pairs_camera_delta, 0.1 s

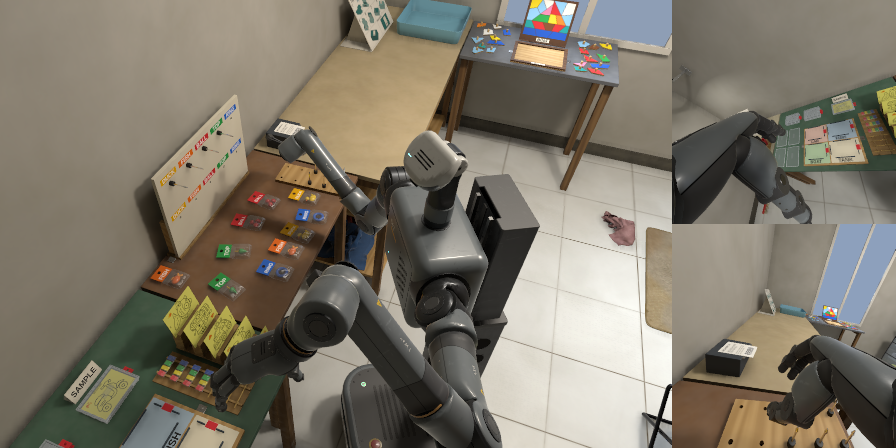R -149 -280 1873, -25 27 93, 58 -73 37, 45, tips 17 17 123, 26 78 124, 6 78 124, -15 77 121. L -120 249 795, -1 70 72, 99 -10 11, 96, tips 17 13 122, 29 -106 123, 6 -107 125, -18 -107 121. Base. Camera 2098, 1 -70 -71

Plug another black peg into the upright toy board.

R: position x=+38 y=+1 z=+35 rotation rx=-11.0 ry=+6.1 rz=-6.9 grip=+1 thumb thumb_x=+0 thumb_y=+0 thumb_z=+0 index index_x=+0 index_y=+0 index_z=+0 middle middle_x=+0 middle_y=+0 middle_z=+0 ring ring_x=+0 ring_y=+0 ring_z=+0 | L: position x=+0 y=+0 z=+0 | base forward=+0 left=+0 turn_left=+0.0
